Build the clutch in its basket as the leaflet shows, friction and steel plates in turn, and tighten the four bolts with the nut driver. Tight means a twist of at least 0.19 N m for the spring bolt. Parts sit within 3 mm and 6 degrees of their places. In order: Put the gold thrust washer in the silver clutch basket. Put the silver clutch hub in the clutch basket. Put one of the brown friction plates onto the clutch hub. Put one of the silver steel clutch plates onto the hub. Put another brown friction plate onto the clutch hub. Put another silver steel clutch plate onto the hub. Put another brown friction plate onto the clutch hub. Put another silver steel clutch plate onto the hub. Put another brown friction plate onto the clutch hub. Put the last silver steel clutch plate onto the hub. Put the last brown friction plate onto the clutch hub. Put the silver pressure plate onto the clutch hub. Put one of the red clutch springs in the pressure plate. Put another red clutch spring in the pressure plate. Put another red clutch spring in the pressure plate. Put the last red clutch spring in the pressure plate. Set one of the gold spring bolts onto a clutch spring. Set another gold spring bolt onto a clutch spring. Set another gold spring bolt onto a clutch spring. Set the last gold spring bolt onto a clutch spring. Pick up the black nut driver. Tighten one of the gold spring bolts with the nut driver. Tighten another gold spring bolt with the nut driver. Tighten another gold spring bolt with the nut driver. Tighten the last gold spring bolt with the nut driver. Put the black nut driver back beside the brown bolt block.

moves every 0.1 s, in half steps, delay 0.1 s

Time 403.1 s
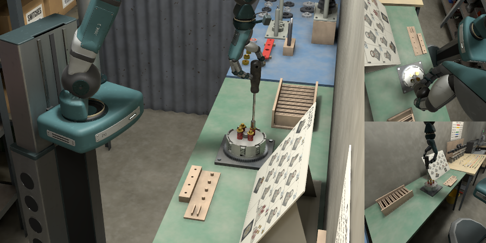C531 R545690645557580517423559478036t514521624i524571625m507573625e451611636

Rt502505500i500499500m499495499
R501498502t499500500i499500500m500499500
R500498500499492498500t500498500i499502500m500502500
R501496498499476498500t500496500i500504500m500505500
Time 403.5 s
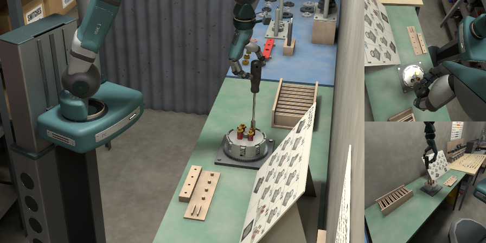C531 R545689645557580517423560477038t514520624i524572625m507574626e451611636

R502494493500448500500t500492500i500509500m500509500
R505494490500412500500t501493500i500509500m500507500
R507496490500388500500t501496500i500505500m500503500
R510498491502380499500m499500500
